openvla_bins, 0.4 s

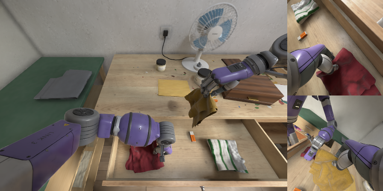R 250 -1 412, -20 65 74, -98 -14 -14, 0, tips 15 43 122, 16 57 125, 3 56 124, -13 52 121. L 61 299 564, -56 55 62, -83 -37 -42, 0, tips 16 -44 122, 21 -59 125, 4 -57 124, -13 -53 121. Base. Head 0 49. Camera 652, 0 -66 -75

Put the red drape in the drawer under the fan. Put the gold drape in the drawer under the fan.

128 128 128 128 128 128 0 128 128 128 128 128 128 128 128 128 128 128 128 126 129 129 128 136 121 51 125 159 139 128 109 135 127 115 131 128 119 129 128 128 128 128 128
